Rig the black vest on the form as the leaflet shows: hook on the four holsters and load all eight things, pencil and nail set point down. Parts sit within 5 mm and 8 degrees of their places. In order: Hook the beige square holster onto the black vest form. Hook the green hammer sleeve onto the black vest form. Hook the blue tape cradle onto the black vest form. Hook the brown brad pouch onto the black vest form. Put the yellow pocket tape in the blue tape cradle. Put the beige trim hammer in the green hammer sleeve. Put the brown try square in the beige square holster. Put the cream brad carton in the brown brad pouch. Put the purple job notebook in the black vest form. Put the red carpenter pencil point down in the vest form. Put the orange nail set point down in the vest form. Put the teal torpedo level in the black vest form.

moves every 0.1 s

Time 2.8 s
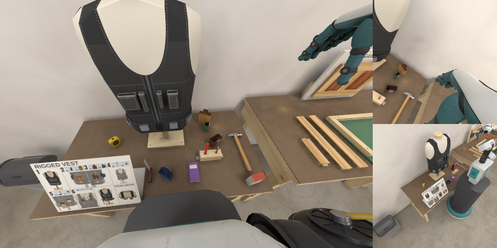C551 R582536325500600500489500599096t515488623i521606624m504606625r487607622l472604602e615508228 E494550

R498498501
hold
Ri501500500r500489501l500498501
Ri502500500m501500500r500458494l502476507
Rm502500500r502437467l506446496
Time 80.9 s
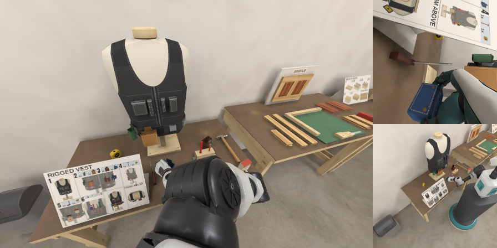C540 R472667354524568570407496536070t515505625i524590626m507590625r490541558l479540552e559614301 E425539

R488445506507506500500r499501499l500501499
R484446507507505501500
R480449506506503502500
R475450505505501501500t500529497r500501499l500501499
R470453504504497501500
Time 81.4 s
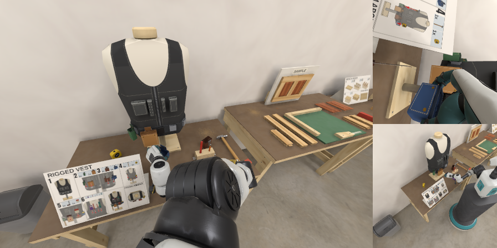C540 R464640357527561574410490541070t515505625i524590626m507590625r490542557l478542551e552614312 E425539

R464457501502493500500
R459462499501489499500
R456467497500486499500
R453470495499483500500
R452474494498482500500
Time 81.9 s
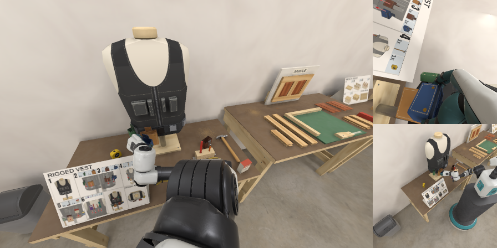C540 R443621357512560579403490522070t515505625i524590626m507590625r490542556l478542551e535620317 E425539

R452479493498481500500
R453483493498481500500
R452484493498480500500
R453486493499481500500
R456488493499482500500
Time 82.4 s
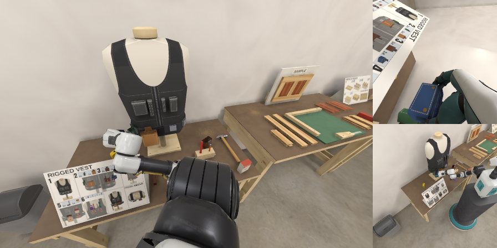C540 R418613354485563576401491488070t515505625i524590626m507590625r490542556l478542551e514625317 E425539

R459489493499482500500
R465490495500484501500
R471493496500487501500
R481496497500492500500
R491497498500496500500
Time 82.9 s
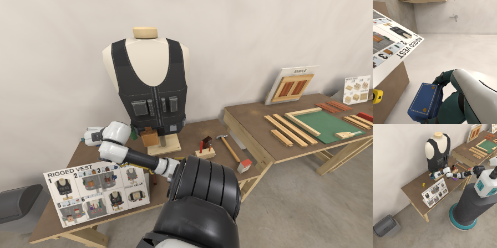C540 R400609352467563570407491464070t515505625i524590626m507590625r490542556l478542551e501625318 E425539

R498498498
hold
R501498498500500501500
hold
hold
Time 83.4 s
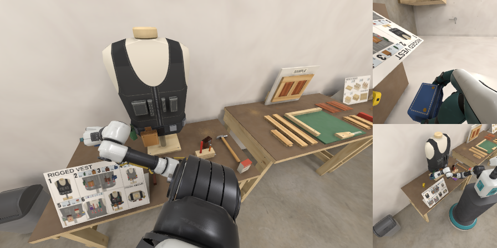C540 R400608351466563570408490463070t515505625i524590626m507590625r490542556l478542551e501624318 E425539

hold
hold
R501499499
R501499498
R501499498
hold
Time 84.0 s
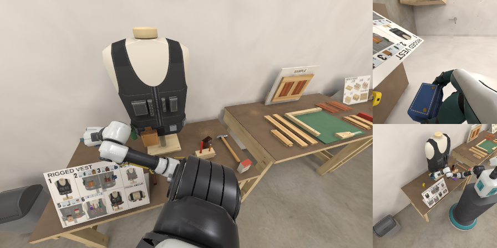C540 R400609351466563570408490463070t515505625i524590626m507590625r490542556l478542551e501624318 E425539

hold
hold
Rt502529497r500501500 B499500500
B497498500
B493496500
B490493500
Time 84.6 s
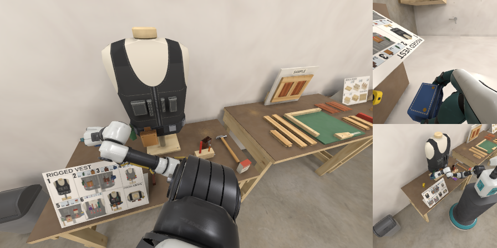C540 R401609352466563570407490463070t515505625i524590626m507590625r490543556l478542550e502624319 E425539

B486491500
B482489500
B479488500
B476486500
B473484500
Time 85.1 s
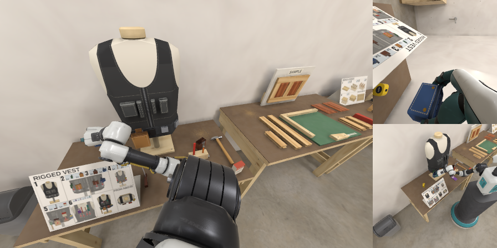C540 R401609352466563570408490463070t515505625i524590626m507590625r490543556l478542550e501624318 E425539

B470482500
B468480500
B465478501
B464478501
B461477500
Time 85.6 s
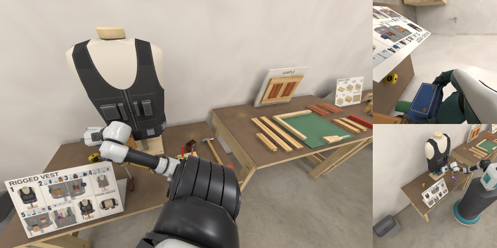C540 R400609352466563569408490463070t515505625i524590626m507590625r490543556l478542550e500624318 E425539

B459475500
B457474500
B457474500
B456473500
B455472500
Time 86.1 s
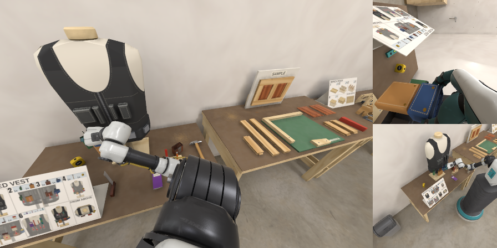C540 R400609352466563570408490463070t515505625i524590626m507590625r490543556l478542550e499624318 E425539

B455472500
B455472500
B454472501
B455473501
B456474500
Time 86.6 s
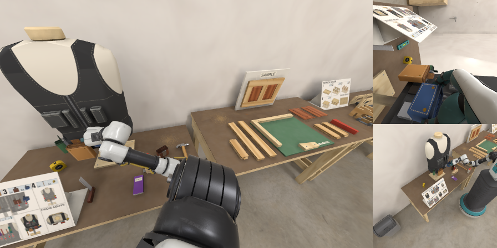C540 R400609351466563569408490463070t515505625i524590626m507590625r490543556l478542550e499624317 E425539

B457474500
B458474500
B460476500
B462477500
B464478500
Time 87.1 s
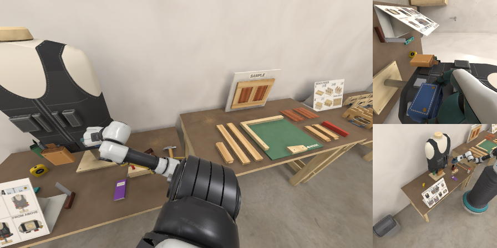C540 R400609351465563570408490463070t515505625i524590626m507590625r490543556l478542550e499624317 E425539

B467480500
B468481501
B472483501
B475484500
B478486500
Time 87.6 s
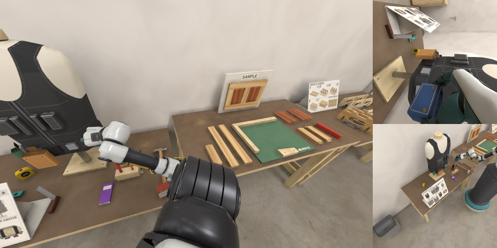C540 R400609351465563570408490463070t515505625i524590626m507590625r490543556l478542550e499624318 E425539

B481489500
B484491500
B488493500
B492495500
B495497500
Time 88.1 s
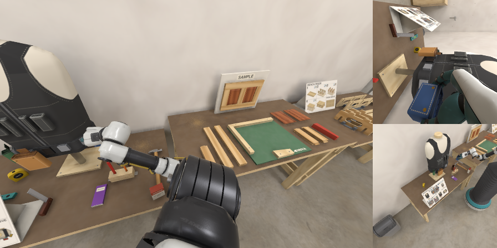C540 R400609351465563570408490463070t515505625i524590626m507590625r490543556l478542550e500625318 E425539

hold
hold
hold
E512497
E538492
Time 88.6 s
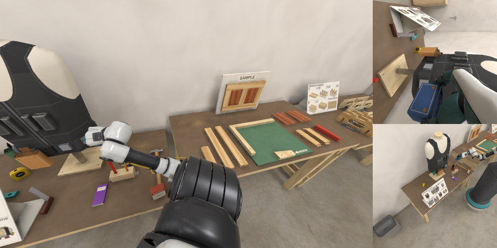C540 R403609354467563570407490466070t515505625i524590626m507590625r490543556l478542550e504625318 E426539

E571484
E600478
E614474
E611475
E590480
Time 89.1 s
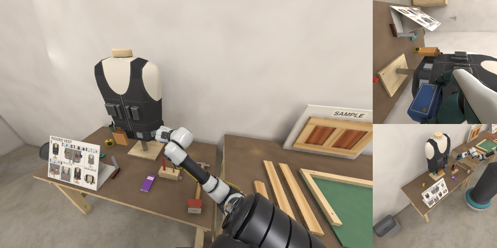C533 R481612385508563577402490518070t515505625i524590626m507590625r490543556l478542550e550627304 E457532

E556487
hold
hold
hold
hold
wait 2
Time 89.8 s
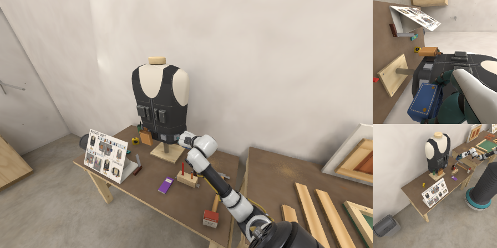C531 R504612387518563575406490531070t515505625i524590626m507590625r490543556l478542550e560628296 E465530

R496498505499497499500
R493498512498493497500
R490498519497488496500
R488499523496485496500
R488499525495484496500
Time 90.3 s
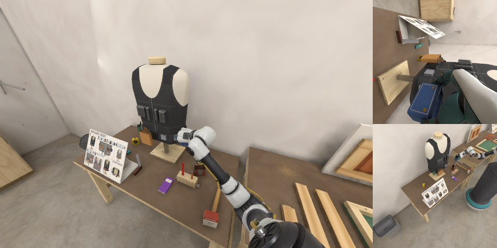C531 R499613395509566574401497514070t515505625i524590626m507590625r490543556l478542550e559623304 E465530

R488499526495483496500
R488498526496482497500
R489498524497482498500
R491499523498481499500
R492500521498481500500
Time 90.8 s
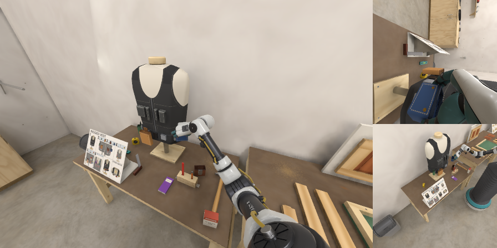C531 R493614409488571569402502481070t515505625i524590626m507590625r490543556l478542550e552613317 E465530

R492501520499482500500
R493502518500483501500t500528497i498484500
R494503514500484501500
R496502510501486501500
R497502507501489501500
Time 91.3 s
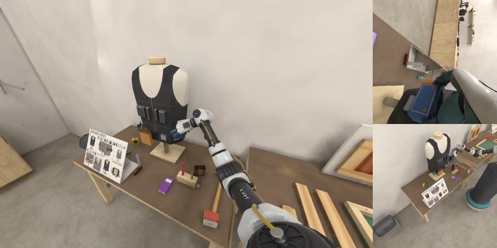C531 R489616417468571563411500454070t514504625i523590626m506590625r490543556l478542550e543603326 E465530

R498502504501492501500
hold
hold
hold
R500498499500500500500
hold
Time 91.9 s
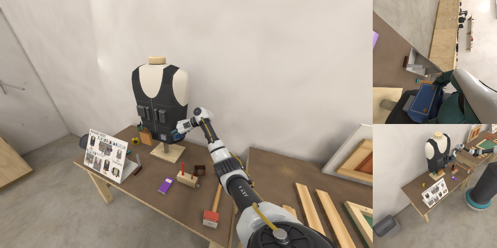C531 R489617418464570561413500450070t514504625i523589626m506590625r490543556l478542550e541600328 E465530

hold
hold
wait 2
R501497497
hold
hold
